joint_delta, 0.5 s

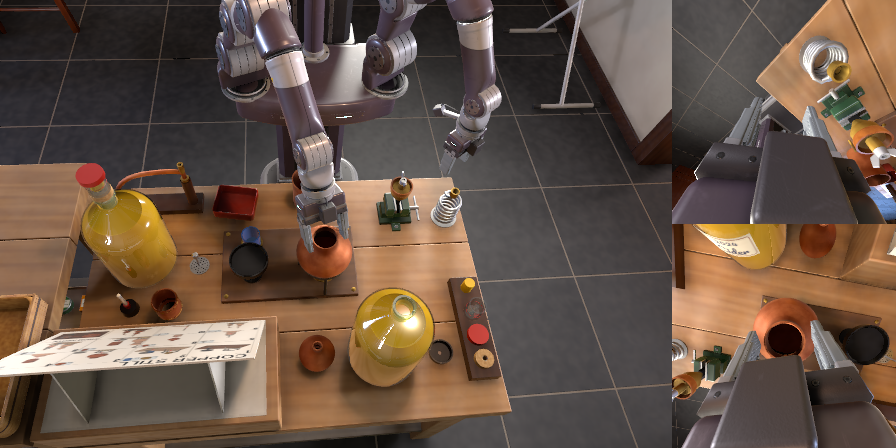R joints -21 28 11 92 -1 29 1, 538 -9 899, 34 12 -93, 35 -94 0, 74. L joints 35 2 32 116 0 30 0, 296 352 843, 0 -1 -100, 58 -81 0, 60. Torso joints 591. Base. Camera 1039 -84 1813, -50 9 -86, 9 99 6

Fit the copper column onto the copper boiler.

R576496467453431592620504 L500500500499500500500500 B500500500
